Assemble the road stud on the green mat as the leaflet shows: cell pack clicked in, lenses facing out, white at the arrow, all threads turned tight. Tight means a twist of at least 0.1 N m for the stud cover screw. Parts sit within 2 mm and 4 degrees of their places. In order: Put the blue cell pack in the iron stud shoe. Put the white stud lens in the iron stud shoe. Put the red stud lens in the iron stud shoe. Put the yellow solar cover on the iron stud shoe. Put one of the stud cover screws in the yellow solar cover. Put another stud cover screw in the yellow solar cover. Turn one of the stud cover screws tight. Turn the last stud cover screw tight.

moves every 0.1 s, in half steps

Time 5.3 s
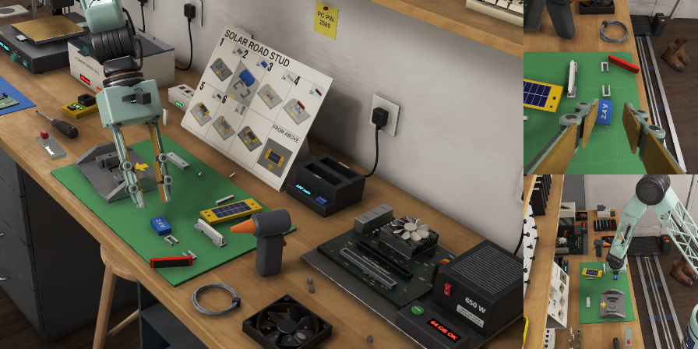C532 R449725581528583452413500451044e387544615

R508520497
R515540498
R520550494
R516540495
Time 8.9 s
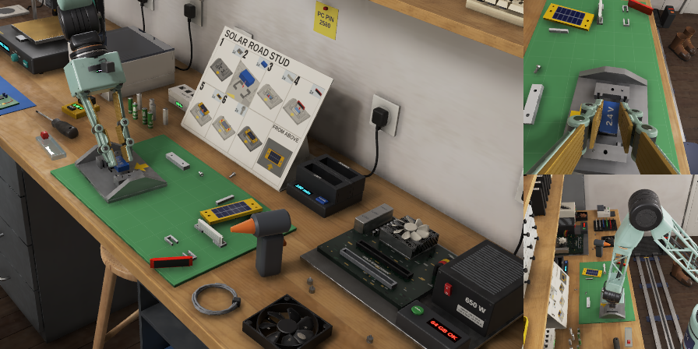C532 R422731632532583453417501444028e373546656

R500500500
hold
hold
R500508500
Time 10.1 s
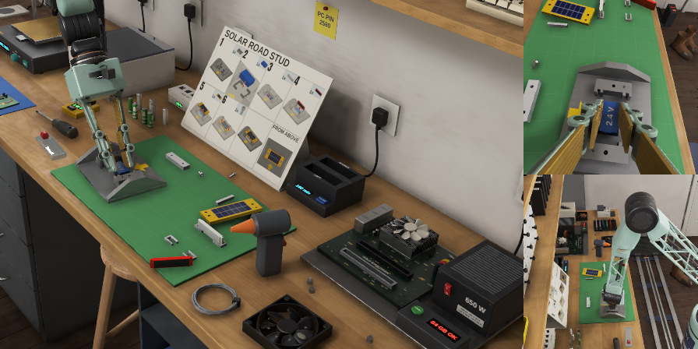C532 R422735632532583454417500444028e376550657

R500514500
R500516500
R500518500
hold
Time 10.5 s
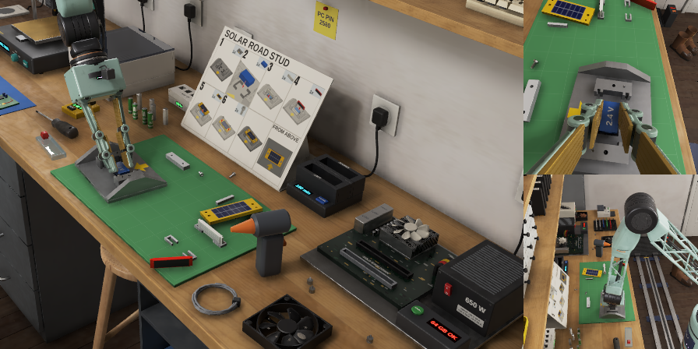C532 R422735632532582453417501444028e376550658

hold
R500510500
R500502500
R500498500
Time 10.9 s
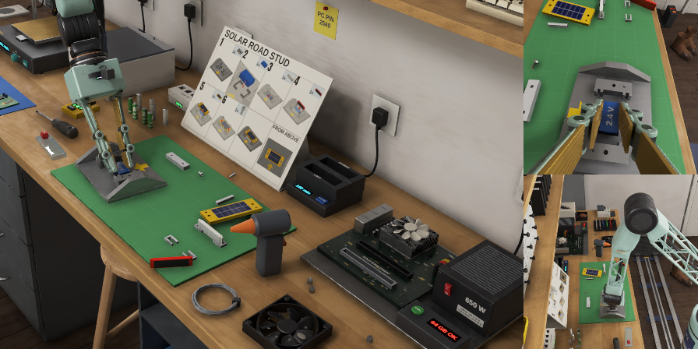C532 R422735632532582453417501444028e376550658

R500496500
hold
hold
R500500500500500500500
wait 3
R500500500500500500514
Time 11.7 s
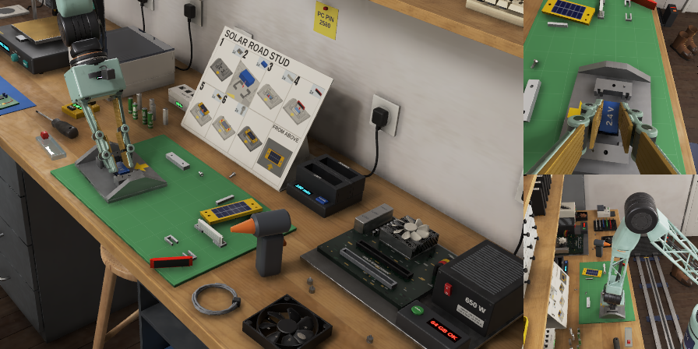C532 R422735632532583454417500444028e376550658

hold
hold
hold
R504490495
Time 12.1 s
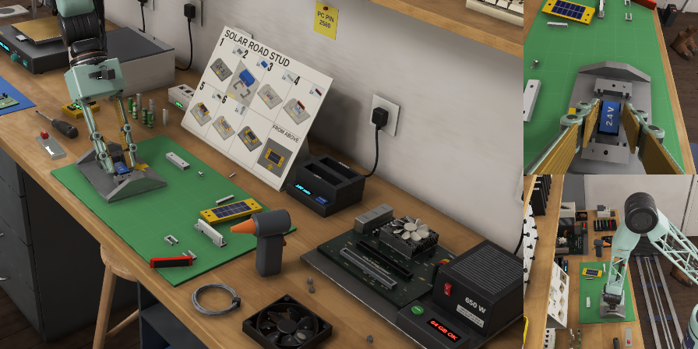C532 R422735632532583454417500444042e376550658

R513464487499502503500
R529442470499504510500
R550444448501506516500
R568460431503506519480
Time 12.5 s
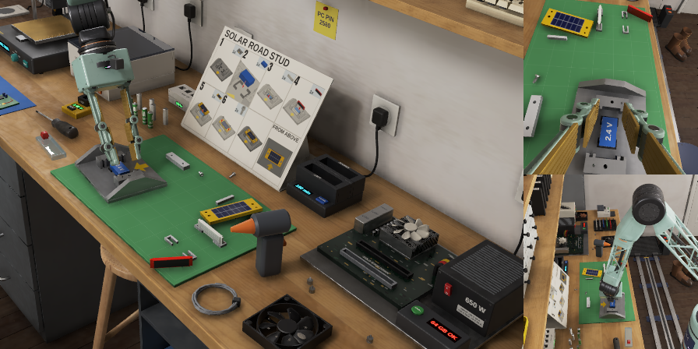C532 R428726626526584453416496445042e374543647

R577480423505506523500
R579488419508506524500
R581496418512504523500
R579494419517500520500
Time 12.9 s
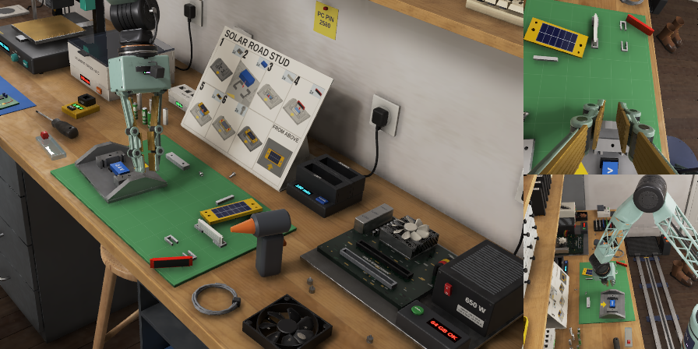C532 R444723610509590458416484448022e383543628

R579494419521498515500
R581496418524496511500
R581498418527492509500
R579498419528490506500
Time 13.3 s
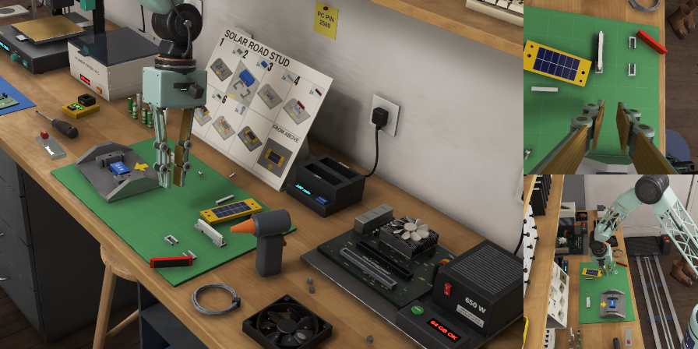C532 R461722594498596474419483444022e391546607

R579504419530488502500
R579512422531486497500
R570516430529486494500
R555516444524486492500
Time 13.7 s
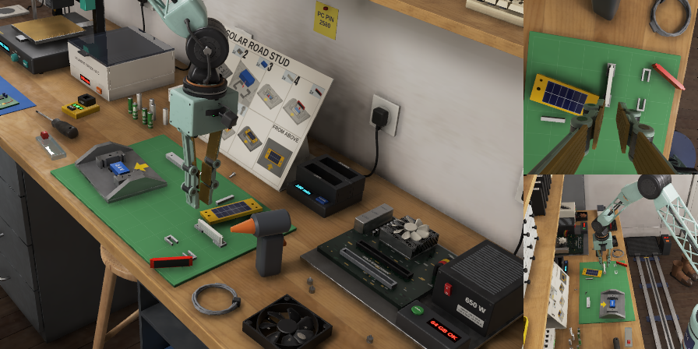C532 R476724578497600494424494435022e398553588

R534512467
R513506487504496495500
hold
hold
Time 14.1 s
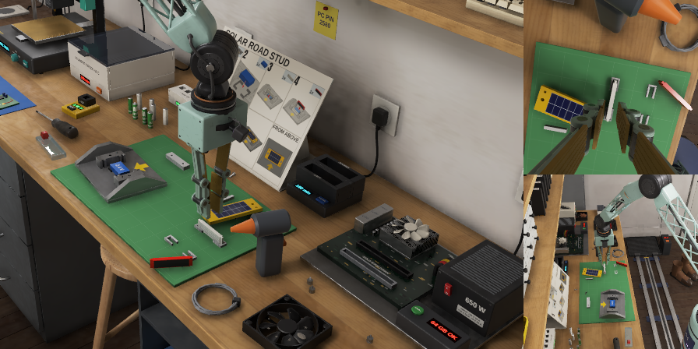C532 R481725574499600501427500432022e400555582

hold
hold
hold
hold
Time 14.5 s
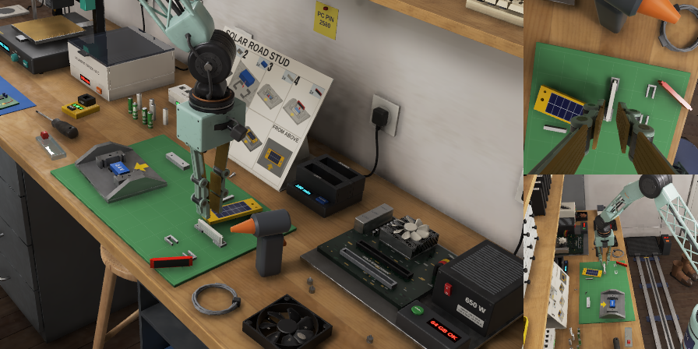C532 R481725574500600500427500432022e400555582

R502524496500506500500
R503546493500512500500
R503558493
R501546497
